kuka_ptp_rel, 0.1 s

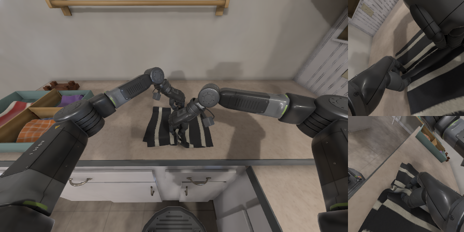R joints 93 35 -93 104 106 -53 -26, 411 -17 18, 0 0 -100, 0 100 0, 0, tips 16 40 122, 18 55 124, 7 45 63, -10 43 56, -22 42 51. L joints 84 14 -76 60 100 -67 -51, 578 -17 16, 12 0 -99, 0 100 0, 0, tips 16 -41 123, 17 -57 124, 6 -45 63, -10 -43 56, -22 -41 51. Torso joints 306. Base. Head 0 42. Camera 92 -1 435, 72 0 -69, 0 -100 0

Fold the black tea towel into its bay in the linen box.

R: PTP_REL {A1 0.71, A2 0.05, A3 0.91, A4 0.00, A5 1.07, A6 -1.18, A7 -0.16}
L: PTP_REL {A1 0.89, A2 -0.02, A3 0.52, A4 -0.09, A5 0.21, A6 -0.99, A7 0.36}
